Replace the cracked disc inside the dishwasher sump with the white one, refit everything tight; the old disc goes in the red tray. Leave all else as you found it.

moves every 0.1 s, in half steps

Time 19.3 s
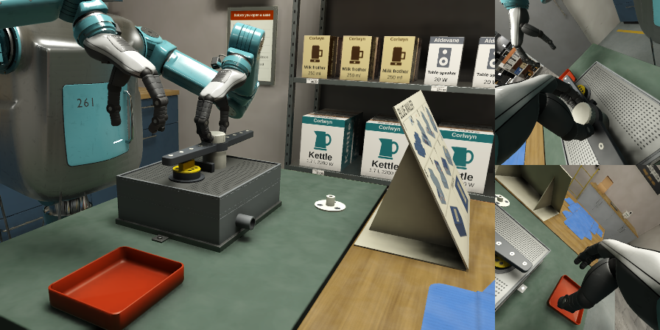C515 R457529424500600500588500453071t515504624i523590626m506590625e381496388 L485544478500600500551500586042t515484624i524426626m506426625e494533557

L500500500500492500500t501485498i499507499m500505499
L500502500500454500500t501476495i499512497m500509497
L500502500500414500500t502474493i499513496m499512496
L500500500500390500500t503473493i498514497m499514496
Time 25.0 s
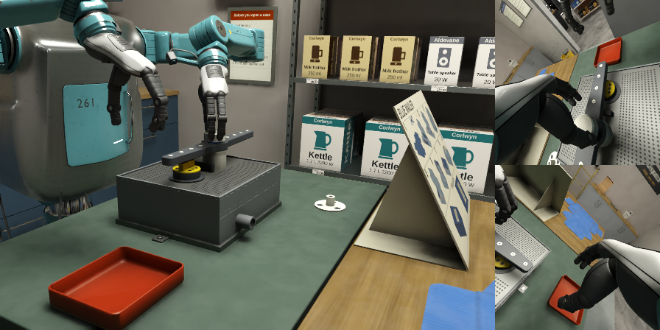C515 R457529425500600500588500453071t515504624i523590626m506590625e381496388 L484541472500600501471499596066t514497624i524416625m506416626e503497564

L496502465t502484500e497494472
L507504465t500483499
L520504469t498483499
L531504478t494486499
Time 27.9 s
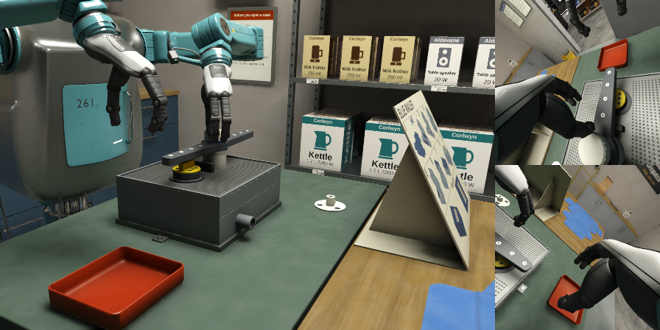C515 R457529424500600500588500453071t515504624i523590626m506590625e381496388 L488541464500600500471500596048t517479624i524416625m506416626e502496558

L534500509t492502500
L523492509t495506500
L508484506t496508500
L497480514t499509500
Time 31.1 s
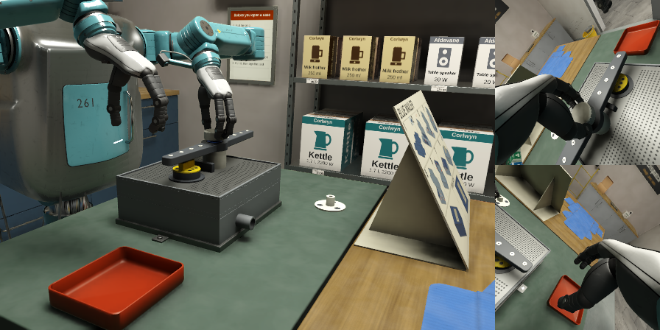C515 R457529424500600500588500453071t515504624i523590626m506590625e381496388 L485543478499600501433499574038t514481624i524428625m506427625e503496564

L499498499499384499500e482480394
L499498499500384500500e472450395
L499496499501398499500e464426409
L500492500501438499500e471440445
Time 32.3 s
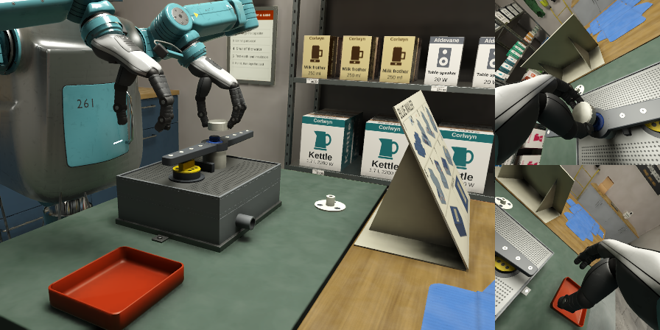C515 R460529429500600500588500453071t515504624i523590626m506590625e385496389 L489537479500600500401500510038t516482625i524428625m506428625e496478545

R535502564 L583490539500520500500e522496588
R539504574 L595508544500518500500e522522588
R539504577 L599520543500516500500e521536584
R539504577 L596528543500514500500
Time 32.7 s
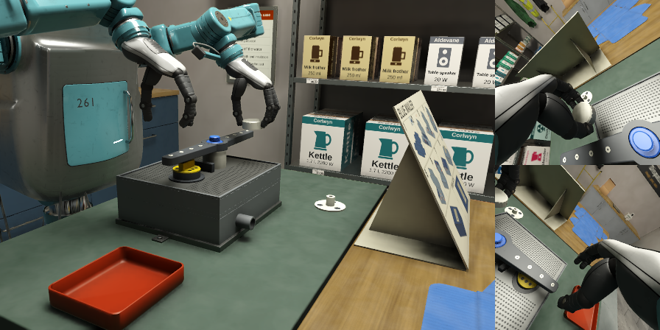C515 R467530444500600500588500453071t515504624i523590626m506590625e402494395 L509539488500600500403500523038t516482625i524428625m506428625e500481563

R539504577 L593534543500512500500
R541506575 L593540543500512500500
R541508575 L590546540499512499500
R539510577 L587552540499512499500
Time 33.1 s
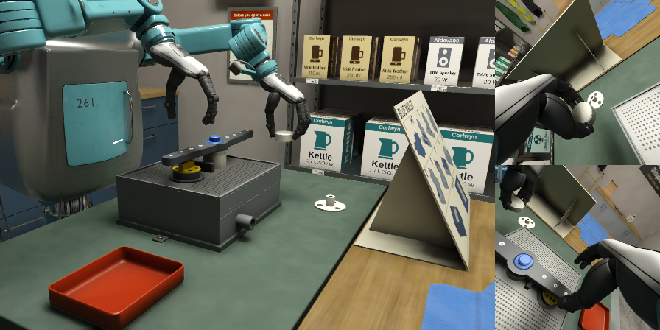C515 R476531460500600500588500453071t515504624i523590626m506590625e418493405 L528547497500600500405500531038t516482625i524428625m506428625e502489576

R539514577 L583560539500512500500e500530534
R539518574 L579566534500510500500t500484496i499508499m500508498
R536526568e548500557 L572572530499512499500
R531534560e537488551 L563582530499512499500
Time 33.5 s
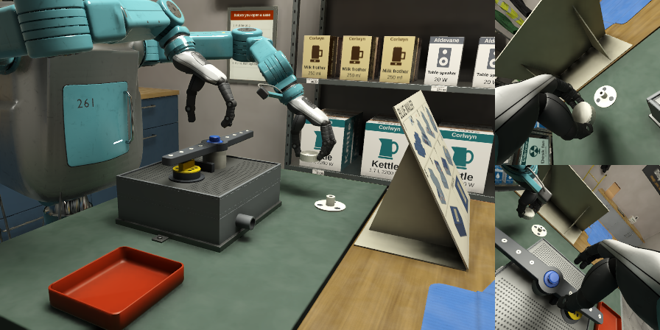C515 R484536474500600500588500453071t515504624i523590626m506590625e430493418 L544562504500600500408500539038t515481624i524428625m506428625e502496582

R518544538e524498535 L551590526499512499500
R507550516e510516513 L540592517499512499500
R501544501 L523580509500510500500
R500534497 L508560503500506500500
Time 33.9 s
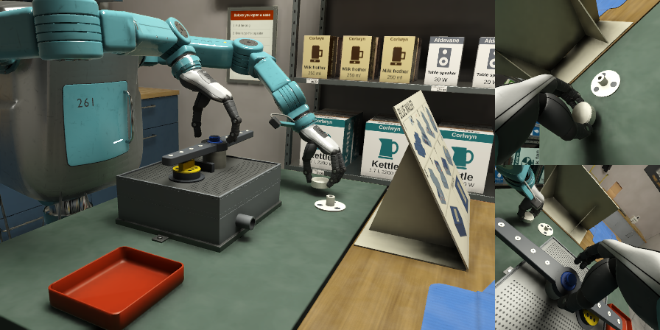C515 R485544478500600500588500453071t515504624i523590626m506590625e434495422 L551578507500600500411500546038t515481624i524428625m506428625e502504582

R500524500 L501538501
R500516500 L500524500
hold
hold
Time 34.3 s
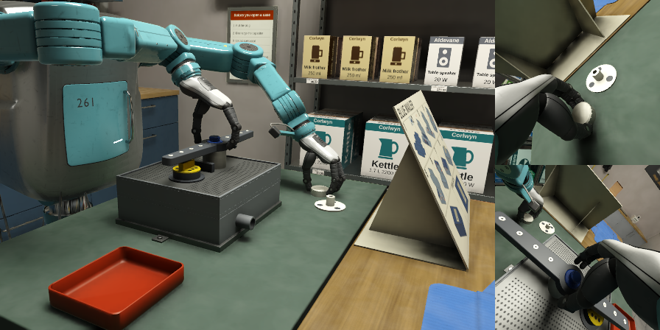C515 R485548478500600500588500453071t515504624i523590626m506590625e434497422 L551583507500600500411500546038t515481624i524428625m506428625e502508581

hold
R499502501t500504500i500498500m500497500 Lt501488498i499506499m500506498
R497502500500502500500t500507500i500496500m500495500 Lt500496500i500502500m500502500
R497502500m500495500 L500498500t500501500i500499500m500499500
Rt500506500i500496500m500495500 Lt500501500i500499500m500499500
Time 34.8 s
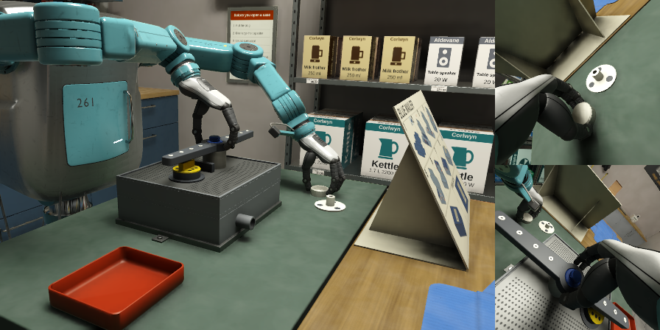C515 R485548478500600500588500453060t515510624i523586626m506585625e434497422 L551583507500600500411500546041t515483624i525427626m507426625e502508581

Rt500505500i500496500m500495500 Lt500501500i500498500m500498500
Rt500504500i500496500m500495500 Lt500502500i500498500m500498500
Rt500504500i500496500m500495500 Lt500505500i500493500m500494500
Rt500499500i500496500m501500500 Lt500507500i500491500m500491500
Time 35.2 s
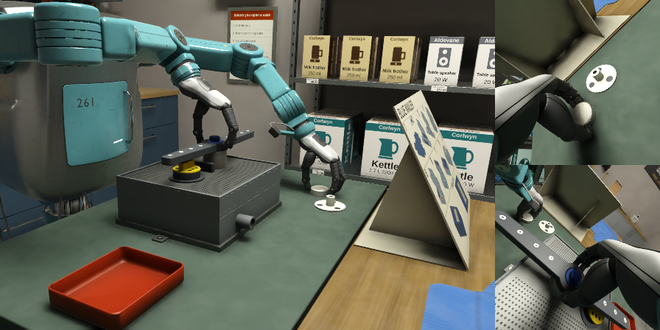C515 R485548478500600500588500453053t515513624i523582626m506580626e434497422 L551583507500600500411500546050t514487624i525422626m507422626e502508581

Rt500502500i500499500m500499500 Lt501505500i499493500
R500498500t500510500i500497500m500496499 L500500500500502500500
R500486500t501518498i500494499m500492498
R500470500t501519497i500492499m500491498 Li500499500
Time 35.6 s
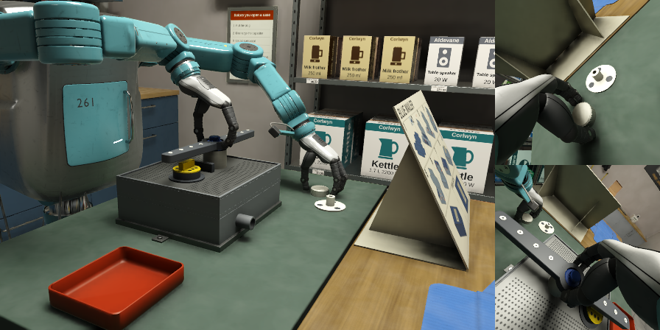C515 R485547478500600500588500453051t515515624i524581625m506580625e434497422 L551583507500600500412500547059t515490624i524417626m507416625e502508581

R501448499t501519497i499490499m500489498
R506436492
R521450462
R539478428
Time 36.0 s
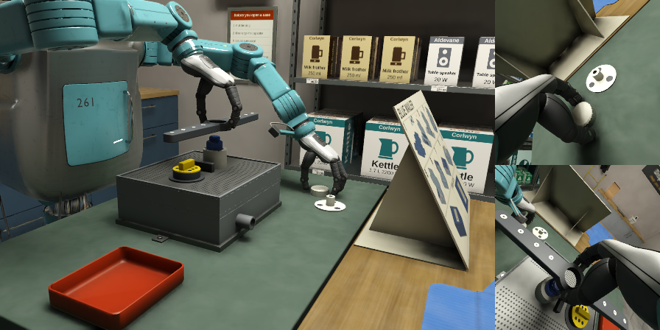C515 R488536473500600500588500453050t516515624i524581625m506579625e432491421 L551583507500600500412500547059t515490624i524416626m507416625e502508581

R551504407
R554522401
R554534401
R553540403
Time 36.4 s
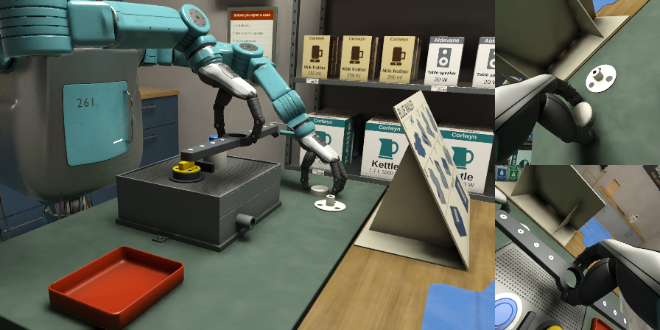C515 R499541453500600500588500453050t516515624i524581625m506579625e426494412 L551583507500600500412500547059t515491624i524416626m507416625e502508581

R551546407
R551550410 L500498500
R549558413 L500488500
R546564415 L500472500t500502500i500497500m500497500
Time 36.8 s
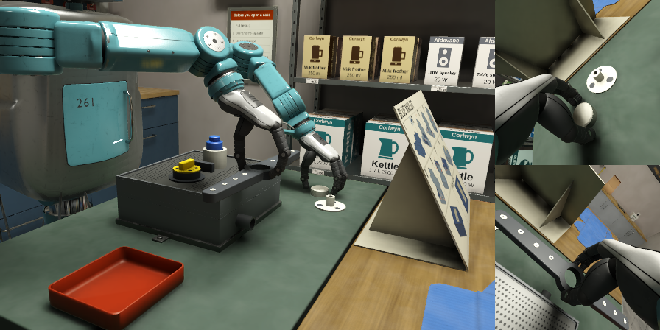C515 R509552434500600500588500453050t516515624i524581625m506579625e423500409 L551582507500600500412500547059t515491624i524416626m507416625e502507581

R543572421 L490450496500502500500t500503500
R540580429 L477434489500506500500
R531592444 L453430479500510500500e500460511
R524598459 L434430470500510500500e499458510
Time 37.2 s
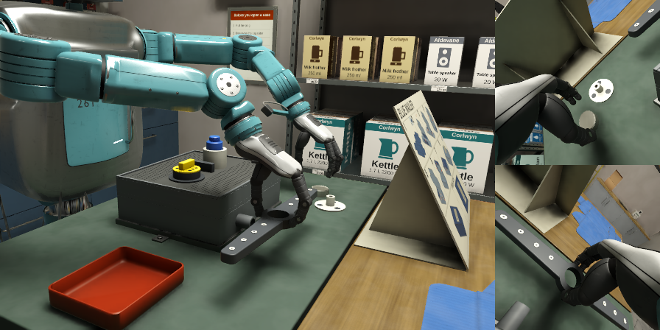C515 R517570420500600500588501453050t516515624i524581625m506579625e425509411 L544568504500600500414500551064t515493624i524414626m507413625e502501584

R514588477 L421434466500508500500e499464504
R507568493 L418438463500508500500e500468492
R501546501 L414444461501508501500
R501528501500498500500 L413444460501508501500
